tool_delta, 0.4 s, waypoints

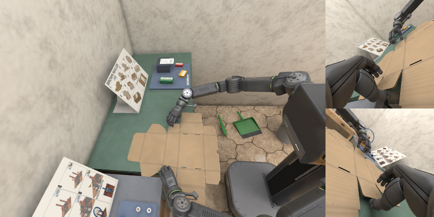R -10 818 586, -30 86 -41, -50 -51 -70, 40, tips 12 13 104, 18 65 105, 3 66 105, -10 66 102, -24 68 92. L -49 818 282, -18 86 48, 30 51 -81, 41, tips 12 -13 104, 18 -66 105, 4 -66 106, -10 -66 102, -23 -67 92. Base. Camera 844, -7 75 66, 100 10 0

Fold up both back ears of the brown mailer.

R522556486492497505492t501510499i500495499m500497499r500494500l500494500 L521444485508497495493t501494500i500503500m500503500r500506500l500506500 B500500500
